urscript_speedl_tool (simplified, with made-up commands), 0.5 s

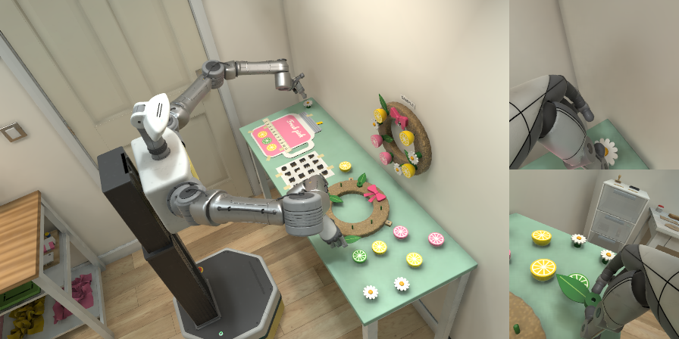R 49 1225 807, 30 95 8, 38 -4 -93, 8, tips 17 33 122, 19 68 124, 7 48 69, -11 46 62. L 3 1211 1726, 46 88 7, 15 0 -99, 21, tips 15 -24 122, 17 -77 123, 7 -47 80, -11 -43 71. Base. Camera 1301, -15 70 70, 98 21 0

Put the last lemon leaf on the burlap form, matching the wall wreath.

right: speedl(in_tool([0.061, -0.040, 0.019, 0.22, 0.03, -0.69]), a=5)
right: rq_move(255)
right: set_thumb([0.001, 0.004, -0.002])
right: set_index([-0.001, -0.003, -0.001])
right: set_middle([0.000, 0.001, -0.002])
right: set_ring([0.000, 0.000, 0.000])
left: speedl(in_tool([0.000, 0.000, 0.000, 0.00, 0.00, 0.00]), a=5)
left: rq_move(203)
left: set_thumb([0.000, 0.000, 0.000])
left: set_index([0.000, 0.000, 0.000])
left: set_middle([0.000, 0.000, 0.000])
left: set_ring([0.000, 0.000, 0.000])
set_base([0.000, 0.000, 0.000])
